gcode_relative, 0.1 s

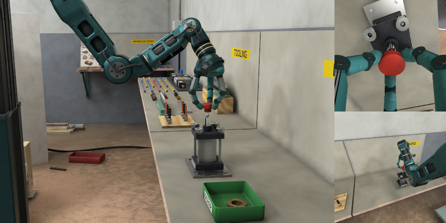R 544 -124 212, 0 0 -100, -60 80 1, 32, tips 0 -22 151, 23 13 151, -21 12 152. Base. Camera 192 -1298 433, 18 96 -20, 98 -18 -1

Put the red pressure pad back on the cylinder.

G91 G1 X0.0 Y-0.1 Z-1.1 A0.0 B0.0 C0.0 S17.6
M100 (thumb) 0.0 -0.2 1.1
M100 (middle) 0.0 1.0 0.0
